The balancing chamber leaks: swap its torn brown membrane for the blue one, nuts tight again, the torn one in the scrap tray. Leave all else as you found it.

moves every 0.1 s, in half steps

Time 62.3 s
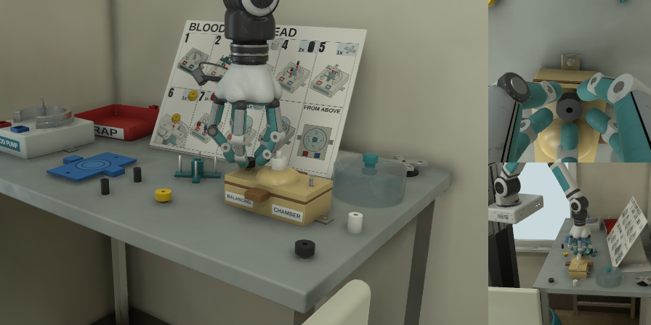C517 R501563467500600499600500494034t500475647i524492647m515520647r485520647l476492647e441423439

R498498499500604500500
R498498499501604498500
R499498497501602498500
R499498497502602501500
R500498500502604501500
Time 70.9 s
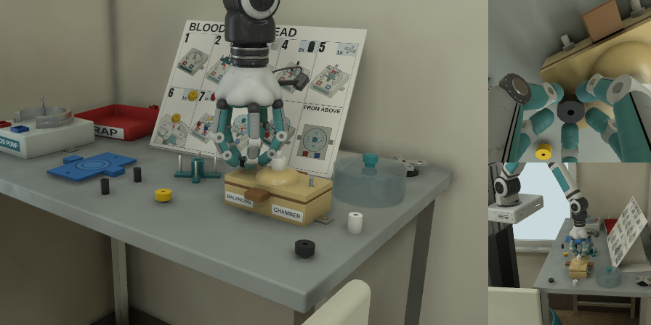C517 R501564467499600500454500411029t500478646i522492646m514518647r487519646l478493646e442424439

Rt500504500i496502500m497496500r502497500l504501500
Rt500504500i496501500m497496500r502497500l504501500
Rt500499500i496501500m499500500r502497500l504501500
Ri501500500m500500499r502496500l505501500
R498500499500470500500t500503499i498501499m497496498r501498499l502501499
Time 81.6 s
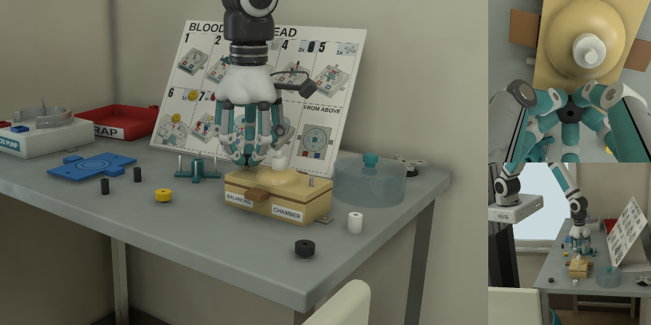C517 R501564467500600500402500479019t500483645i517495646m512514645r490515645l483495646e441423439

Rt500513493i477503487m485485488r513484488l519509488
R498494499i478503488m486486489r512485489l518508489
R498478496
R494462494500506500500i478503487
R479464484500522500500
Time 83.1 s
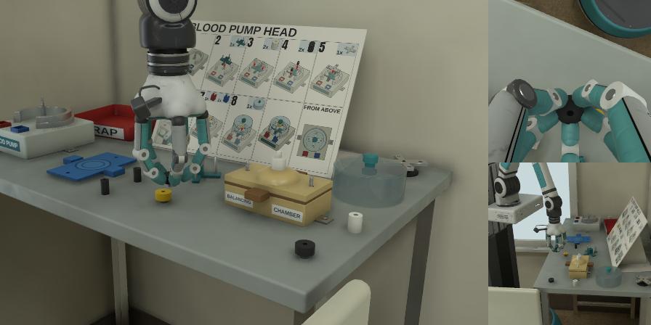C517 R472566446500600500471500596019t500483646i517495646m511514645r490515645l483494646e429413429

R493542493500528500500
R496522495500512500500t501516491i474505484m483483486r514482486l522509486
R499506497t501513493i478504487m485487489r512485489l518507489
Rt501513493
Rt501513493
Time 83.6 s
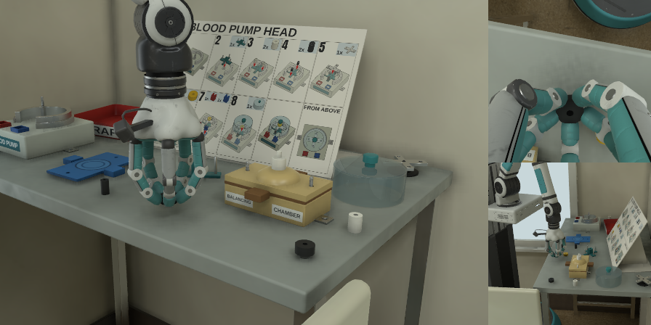C517 R472572445500600500484501599020t500483646i517495647m511515646r490515645l483494646e434416431

R498502499t501513493
R498514499
R500524500
R501524498
R499516497t501509495i484502492m489490493r509489493l513506493
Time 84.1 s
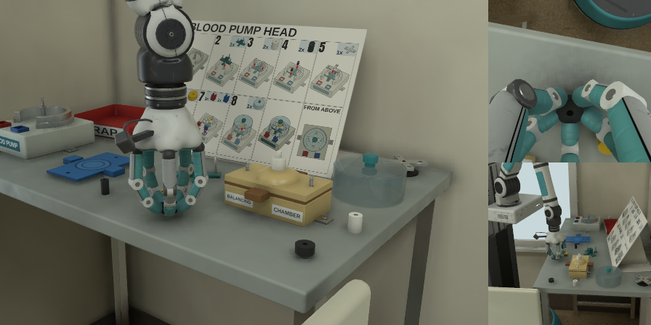C517 R472577445500600499484501599020t500483646i517495647m511515646r490515645l483494646e438419433

R499506497t500503499i495501498m497497498r503497498l504502498
R498500499t500499500i501500500m500501500r500500499l500499500
Rr500500499l500500499
Rt500499500m500500499r500500499l500500499
Ri500499500m500501500r500501500l499500500
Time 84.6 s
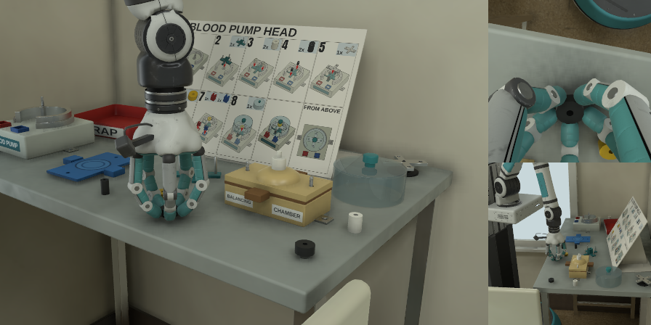C517 R472578445500600499484501599024t500481646i519494647m512516646r489516646l481493646e438419433

Rt500497500i503499500m502503500r498503500l497499500
Rt500492499i508497499m504506500r496506500l493498500
Rt500493500r496506501
Ri504498500m502503500r497503501
R499494497t500500501i500500501m500500501r500500501l500500501
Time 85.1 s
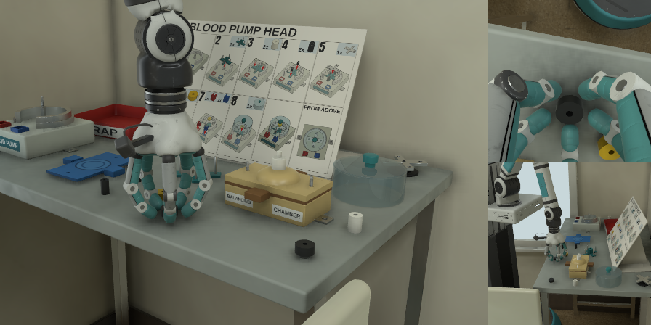C517 R472578445500600499484501599037t500473646i526492646m516522646r484522646l474491646e438420433

R499476497
R500458500501502498500
R500446500503508495500l501501500
R503442499504514491500
R509440501507520486500
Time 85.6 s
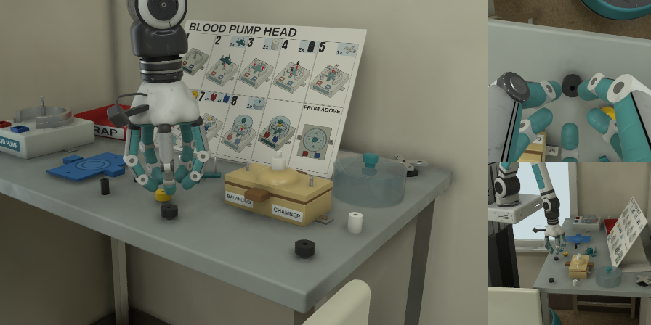C517 R473565445506600502491499600035t500474647i525492647m515521647r485521647l476492647e428413429

R515442503510524480500
R523446505510526480500
R532452509511526483500
R548460515512528486500
R563468517512532493500
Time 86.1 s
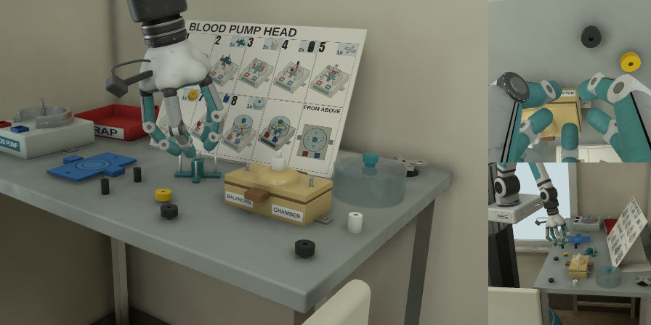C517 R483552448523597508517488598035t500474647i525492647m515521647r485521647l476492647e415407424

R581480522507538504500
R595490526503542517500
R600500530499542528500
R596506529494540532500
R579512525494532524500
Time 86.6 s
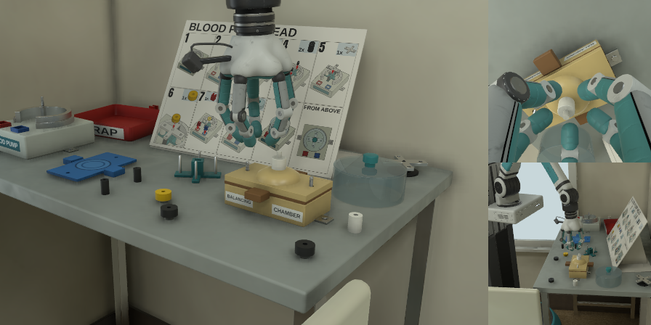C517 R508552456504600501554497584035t500474647i525492647m515521647r485521647l476492647e434416430

R558520517497522512500
R531534508499510504500
R509542501
R500536500
R500524500t500503500i497501500m498498500r501498500l503501500
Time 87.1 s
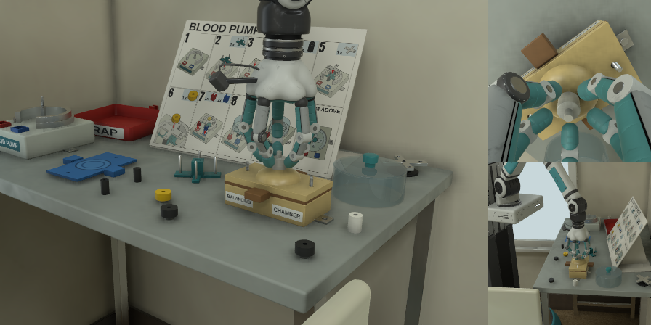C517 R513561458500600500559500580035t500474647i525492647m515521647r485521647l476492647e446425434

R498512499t500506500i494502500m497496500r503496500l505502500
Rm497496500r503496500l506502500
Rt500506500i494502500m497495500r503495500l506502500
Rt500506500i494502500m496495500r503495500l506502500
Rt500506500i494502500m496495500r503495500l502500500
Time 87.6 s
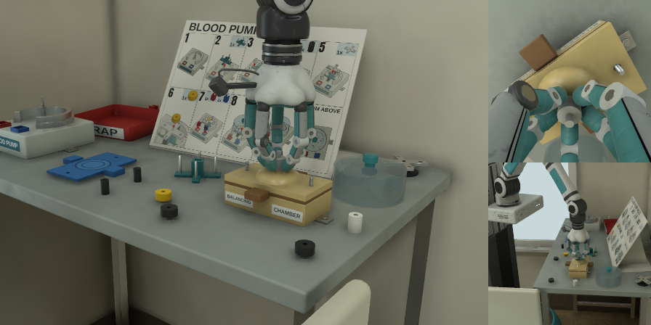C517 R513562458500600500559500580021t500482647i517495648m511515647r489515647l482494648e446426434

Rt500501499i496501499m496495499r501499499l500500499
Rt500507496i490503494m494492495r506492495l511503494
Rt500516490i479507485m488483486r513482486l523507485
R501496498t500518489i477508484m486481484r515480484l526508484
R499478497t500517490i478507485
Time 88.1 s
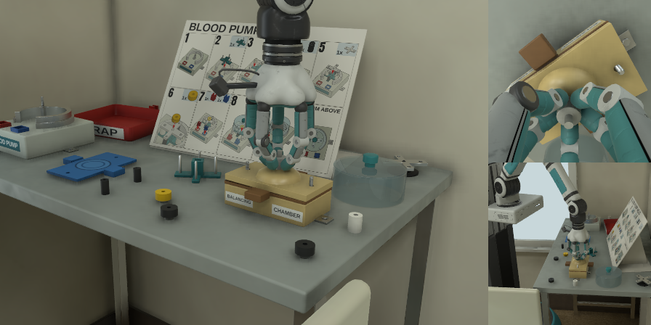C517 R513562458500600500559500581017t500484646i515495646m510513646r490514646l484495647e446426434

R498460499m487482486l524508485
R497450498
R494450491
R487458480t500518489i475508483m485480483r515478483l527509482
R478468464t500520487i473509480m483477480r516475480l529510479
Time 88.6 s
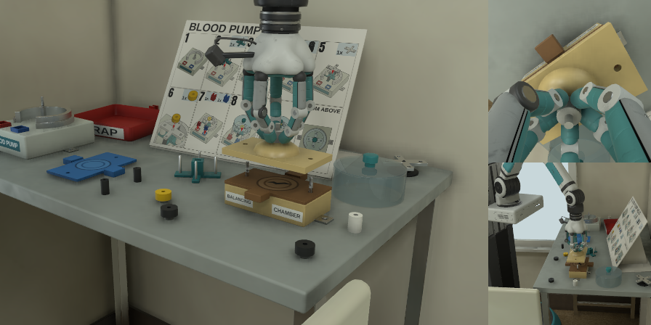C517 R512551456500600500559500581017t500484646i515495646m510513646r490514646l484495647e440420431

R465480444t500522485i470510477m482475477r518473477l532510476
R454488427
R447498417t500522486
R447508417
R457526434
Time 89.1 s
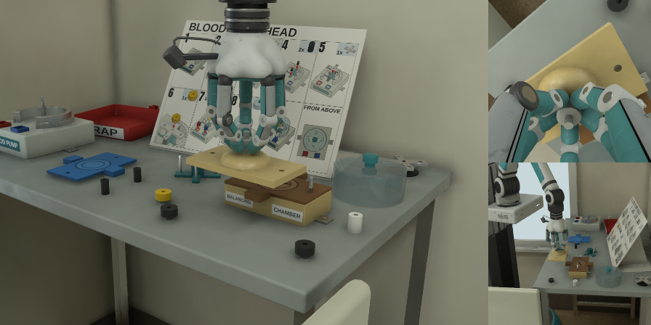C517 R499550435500600500559499580016t500484646i514495646m509513646r490514646l484495647e430413423

R470542451
R479554467
R485560479
R492554490
R496542495
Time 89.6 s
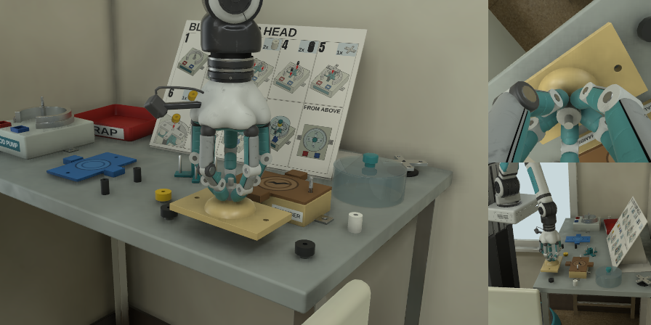C517 R495565429500600500559500581016t500484646i514495646m509513646r490514646l484495647e438417421

R498520499
Ri471509478r517473477l531511477
R498496499
hold
R498502499
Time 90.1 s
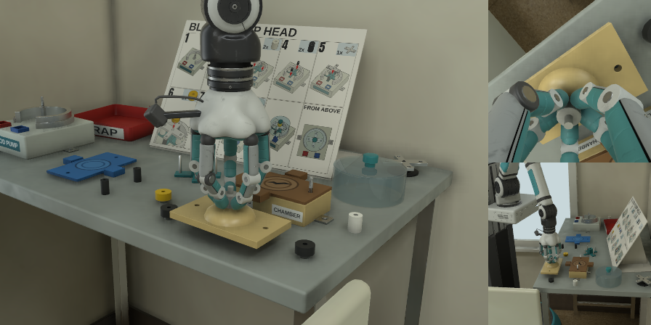C517 R495567428500600500559500580016t500484646i514495646m509513646r490514646l484495647e440418421

R498514499
R498524499
R498522499
R498518499t500516491i478507486m486482486r513479485l523508485
Rt500505498i493502497m496494497r504494497l507503497
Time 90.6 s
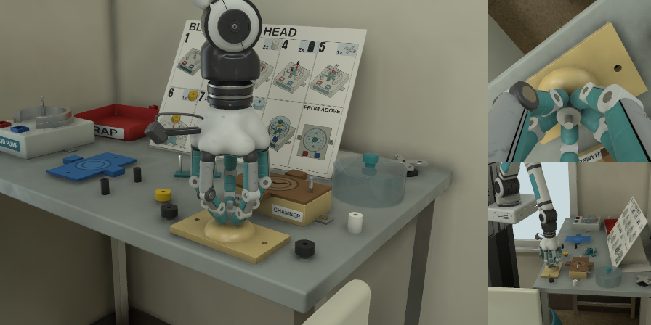C517 R495572429500600500559500581017t500484646i514495646m509513646r490514646l484495647e444421422

Rt500499500i501500500m501500500r500501500l499500500
hold
Rt500500499i500500499m500500499r500500499
Rt500500499i500500499m500500499r500500499l500500499
Rt500497499i502499499m501502499r498502499l497499499
Rt500492499i508497499m504506499r495505499l493498499
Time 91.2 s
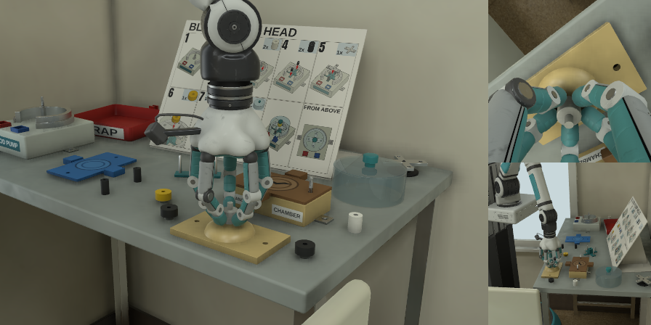C517 R495572429500600500559500581024t500480646i518494646m512515646r488517646l480494646e444421422

Rt500491500i510497500m505508500r494507500l492497500
Rt500494501i507498501m504506501r497505501l494498501
R498494499t500498501m502503501r499502501l498499501
R498476499t500496500i504499500m502503500r498503500l497499500
R498458499t500493500i507498500m504506500r496505500l494498500
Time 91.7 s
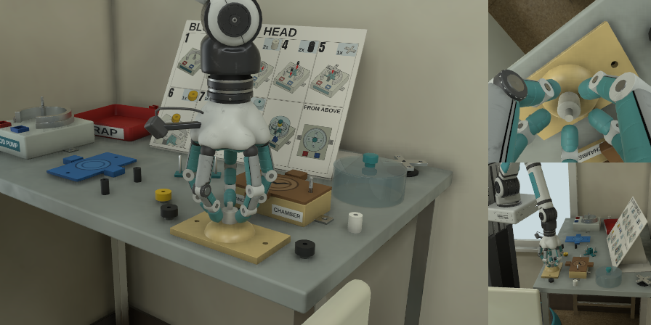C517 R495570429500600500559500581039t500472646i526492647m516522647r484523647l474492647e442420422

R500444500501500498500t500490500i509497500m506508500r494508500l491497500
R501440503501500496500t500489500i511496500m507509500r493509500l489496500
R503440509500500488500t500489500i511496500m507510500r493509500l489496500
R510446521502500482500t500489500i511496500m507510500r493509500l489496500
R519454534505500482500t500489500i511496500m507510500r493510500l489496500
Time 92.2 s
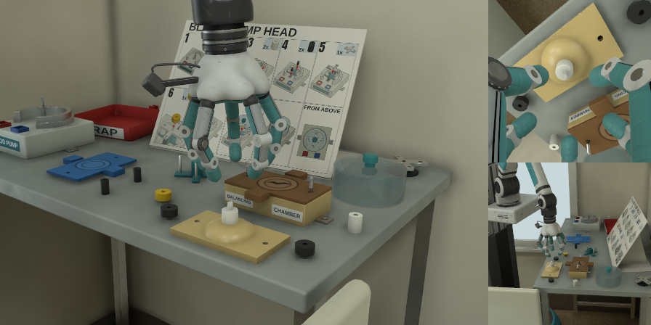C517 R497554432510599501559493580074t500454647i542486647m526536647r474536647l458486647e429412421

R529464547505500484500t500489500i511496500m507509500r493510500l488497500
R543478566502500497500t500489500i512497500m507509500r493510500l488497500
R551490579501500510500t500489500i512497500m507510500r493510500l488496500
R550500578498500518500t500489500i512497500m507510500r493510500l489496500
R543506566496500521500t500489500i511496500m507510500r493509500l489496500
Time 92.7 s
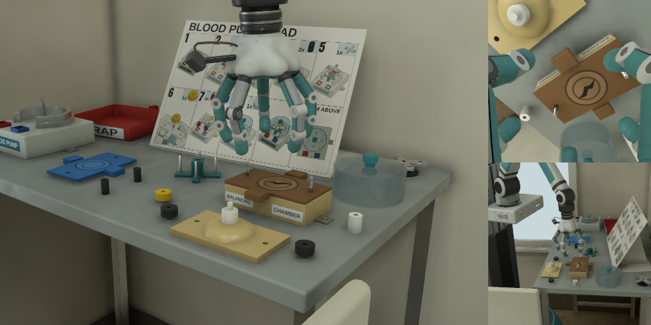C517 R509550451505600501559496580109t500437647i559481647m537550647r463551647l441481647e434416428

R530512549497500515500t500489500i511496500m507510500r493509500l489496500
R521514530498500506500t500489500i511496500m507509500r493509500l489496500
R508508513t500489500i511496500m507509500r493509500l489497500
Rt500489500i511496500m507509500r493510500l489497500
Rt500489500i511496500m507509500r494509500l489497500
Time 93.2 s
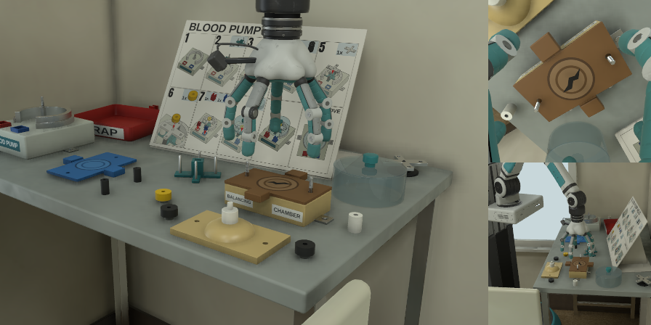C517 R513553457500600499560500580145t500419647i577475647m548565647r452565647l423475647e441422433

Rt500489500i511497500m506509500r494509500l489496500
Rm504506500l493497500
hold
hold
Ri500500499r500501500l500500499
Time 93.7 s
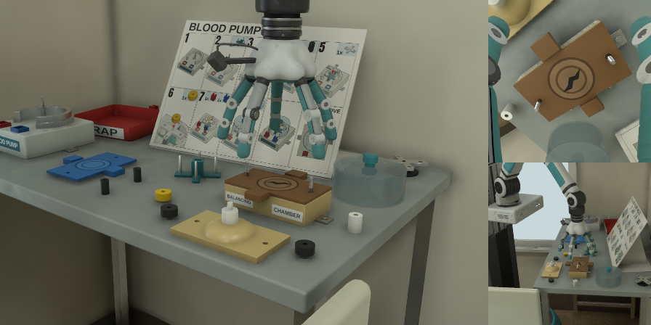C517 R513553457500600500560500580158t500410647i586472647m553573647r447572647l414472647e441421432

Rt500495497i505498497m503505497r497505497l495499497
Rt500485491i515495491m509513491r491512491l485496491
Rt500478485i522492486m514519486r486519486l477493486
Rt500479484i522493485m513518485r486519485l478493485
Ri514495489m509512489r491512489l486495489
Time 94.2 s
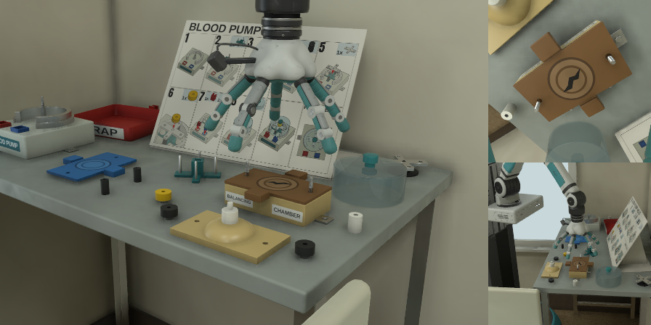C517 R513553457500600500560500580158t500386631i608465633m567592633r433593633l392465633e441421432

Rt500494494i507498494
hold
hold
R498506499t500502502i498501501m499498501r501499501l502501501
R498516499t500506505i494502504m496495504r503495504l506502504
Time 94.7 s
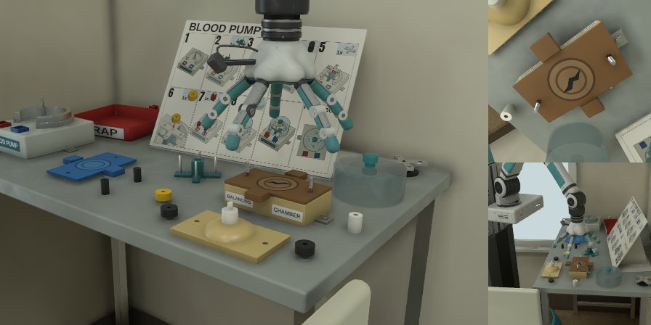C517 R513554457500600500560500580158t500384628i611464630m569594630r431595630l389464630e442422433

R498522499t500509507i491503505m494492505r506492505l509503505
R498522499502500501500t500511508i490503506m494491506r507491507l510503506
R499524497t500511508i489503507m494491507r507491507l511503507
R499526497t500511508i489503508m494491508r506491508l511503508
R498524499t500509507i489504508m493491508r507491508l511504508
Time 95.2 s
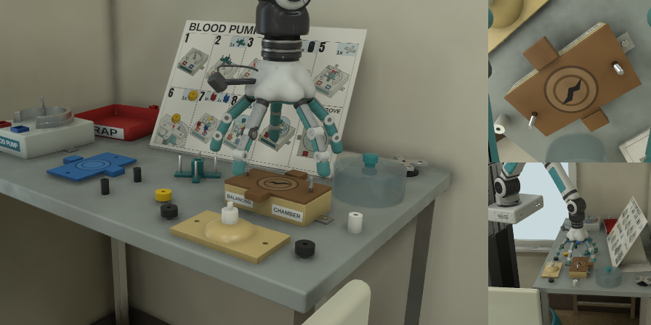C517 R513561457500600500560500580158t500400640i596469640m560581640r441582640l404469640e445425434

R498524499t500498499i499501501m499499501r501499501l501501501
R498524499t500503501i494502503m496494503r505494503l506502503
R499524497t500501500i498500501m498498501r502497501l502501501
R498522499t500504502i497501502m498497502r502497502l503501502
R498518499t500503502
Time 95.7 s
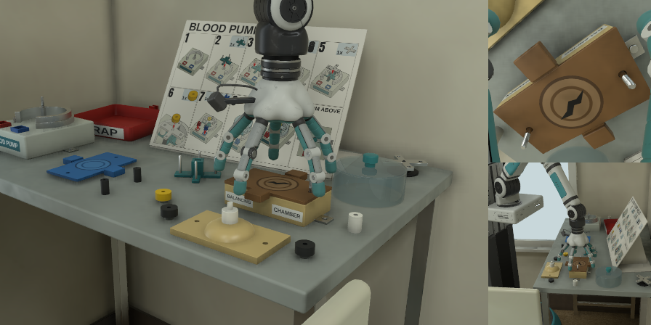C517 R513568457500600500560500580158t500403642i590471643m556576644r445576644l410471643e449428435

R498514499t500499500m501501499r498502499l499500500
R499512497t500504502i493502503m496495502r503496502l507502503
R499510497t500500501i500500501m501501500r499501500l500500501
R498508499t500501501i500500501m501501500r500500501l501500501
R498504499t500500501i502499499m501502500l498499499
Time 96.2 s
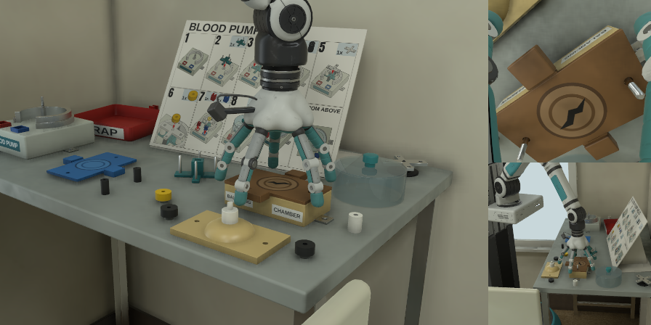C517 R513571457500600500560500580158t500405644i589471645m556576644r444577644l411471645e451430435

hold
Rt500502501i496501502r502497502l503501502
Rt500505502i495502502m498497502r504495502l505502502
Rt500507502m497496503r504494502
Rt500505501i496501501m497496502l505502501
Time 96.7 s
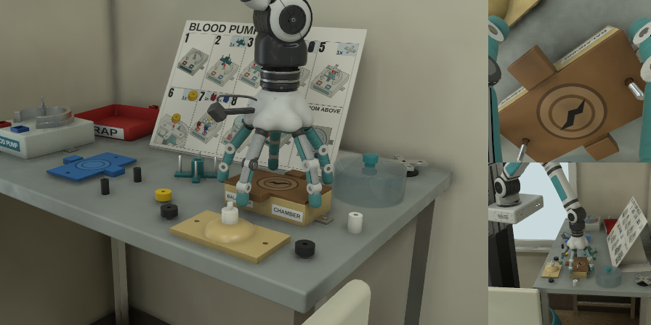C517 R513571457500600500560500580158t500411646i584473647m554574646r448571647l416473647e451430435

Ri495502500m497495501r503496500l505502500
Rm497496500r503496500l505501500
Rt500501500i501500500m497496500l500499500
Rt500504500i501499500m497496500r503497500l499499500
Rt500505501m497496500r503497500
Rt500505500m497496500r502497500
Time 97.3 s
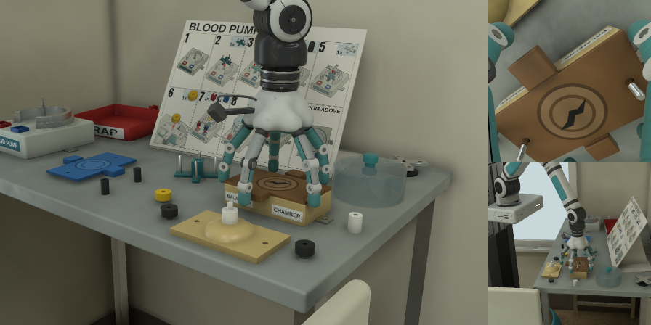C517 R513572457500600500560500580148t500416647i583473646m548566647r453565647l417473646e451430435

Rt500504500m497497500r502497500
Rm498497500r502497500
Rt500502500m498497500r502497500
Rt500502500m498497500r502497500
Rt500502500m498497500r502497500
Rt500502500m498497500r502497500
Rt500502500m497496500r502497500
Rt500502500r502496500
Rt500502500m497496500r502496500
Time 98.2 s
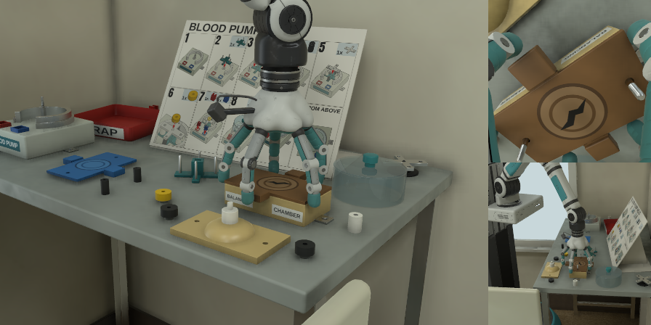C517 R513571457500600500560500580127t500424647i583473646m541556647r459556647l417473646e451430435

Rt500502500m497496500r502496500
Rr503497500
Rt500502500m497496500r503497500
Rm497496500r503497500
Rt500502500m497496500r503496500
Rt500497500m501500500
Rt500501500i494502502m498496500l506502502
Rt500507501i487504504m494491500r505492500l513504504
Rt500512501i481506504m489485499r510486499l519506504
Rr510486499
R498500499i482505504l518506504
Rm493486499r507487499l518505504
hold
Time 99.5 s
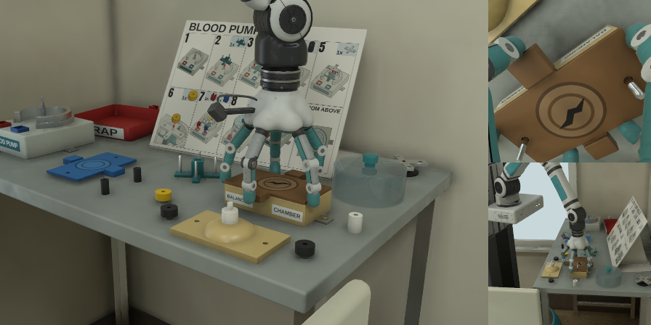C517 R513571457500600500560500580114t500427647i580474647m535550647r465550647l420474647e451430435

hold
R498480499
R498460499
R498450496
R497448498t500511501m494486499r505487499
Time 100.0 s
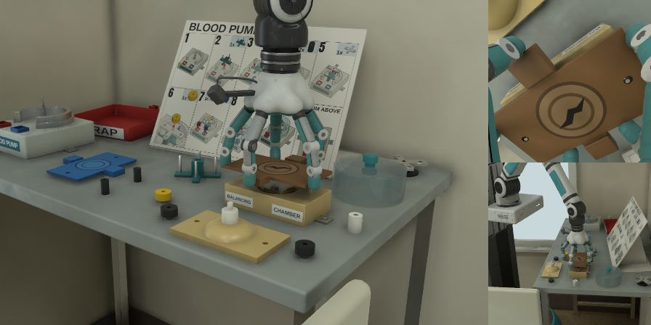C517 R513564457500600500560500580114t500427647i581474647m535550647r466550647l420474647e447427434

R484452502
R472460506
R463470509500502500500
R456478512
R454486513500504500500m495486499r505486499l518505504
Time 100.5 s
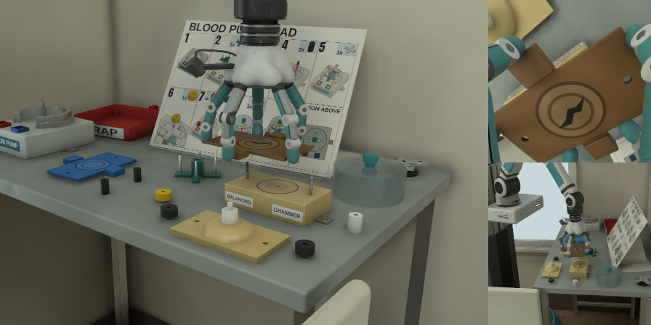C517 R504555459500600500561500579114t500427647i581474647m535550647r465550647l420474647e438420433

R452490514500504500500
R445492519500506500500
R433492523502508501500
R417494532502508501500
R406498541499510502500
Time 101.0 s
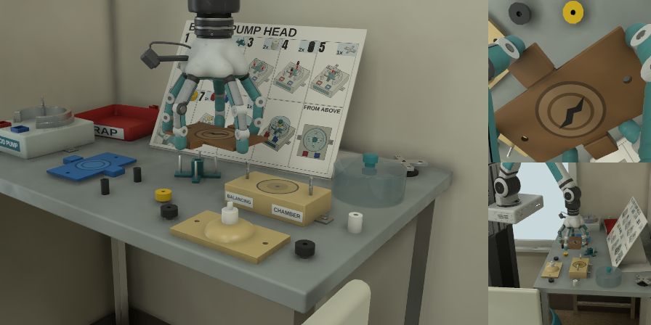C517 R485554467500600500566500575114t500427647i581474647m535550647r465549647l420474647e428414435

R402498548499512502500i482504504m496486499r504487499
R403498554502512501500
R406498556502512501500
R410498561502512501500
R415498568502512501500
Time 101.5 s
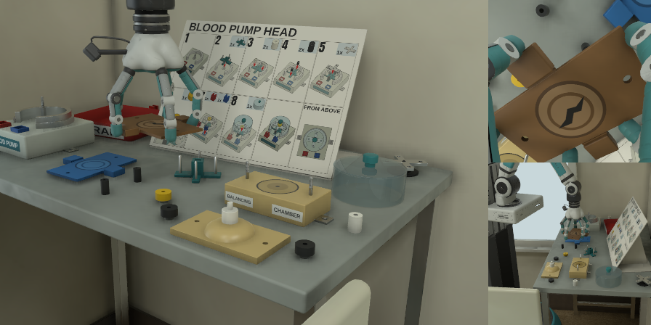C517 R460554483500600500574500567114t500426647i581473647m536549647r465549647l420474647e416410439

R418498571502512501500
R424498577502510501500
R429498583502510501500
R436498587501512503500
R443498592501512503500i482505504m497486499r503486499l519504504
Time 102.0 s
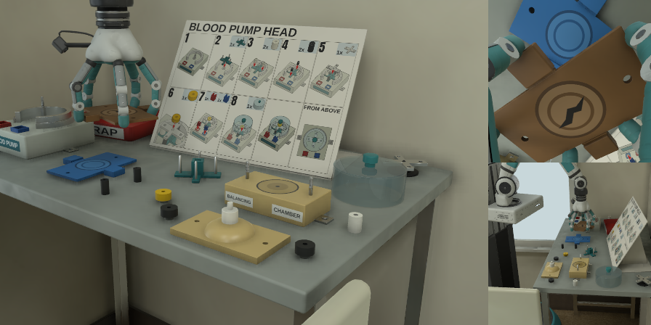C517 R440554506500600499581500558114t500426647i581473647m536549647r465549647l420474647e409412448

R448498595502512501500
R453498598502512501500
R460498601502512501500
R468498603502512501500
R473498604502510501500
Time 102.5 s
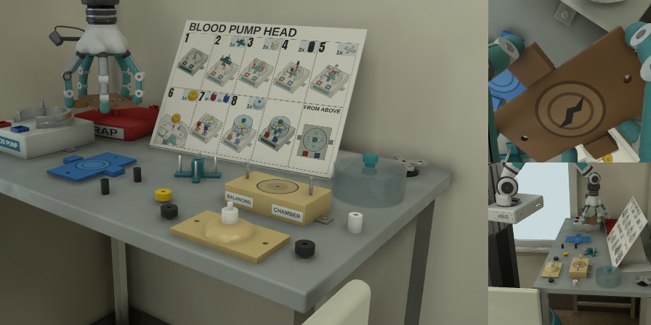C517 R430554531500600499587500549114t500426647i581473647m536549647r465549647l420473647e406419463

R477498605502510501500
R484498604503512499500
R490498603503512499500
R494498594502510501500
R497502584502508501500
